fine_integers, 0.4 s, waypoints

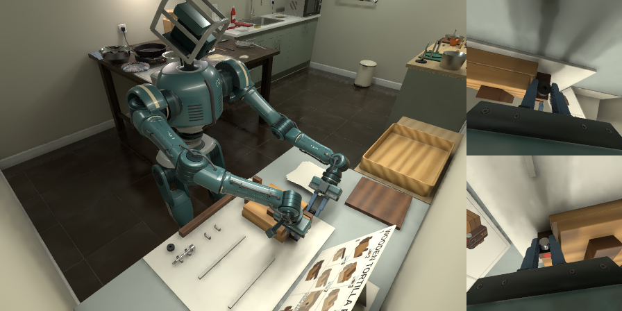R 604 -52 58, -2 33 -94, -100 -4 0, 21. L 600 90 53, 2 -71 -70, 100 3 0, 26. Base. Camera 868 -632 824, -56 59 -59, 72 69 1
60405,-5218,5846,-20857,19964,3576,2073,59954,8986,5252,17223,17782,-7211,2580,0,0,0

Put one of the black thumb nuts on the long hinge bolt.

60382,-5129,5851,-20871,19912,3628,1105,59961,8389,5242,17225,17783,-7208,0,-8,6,2
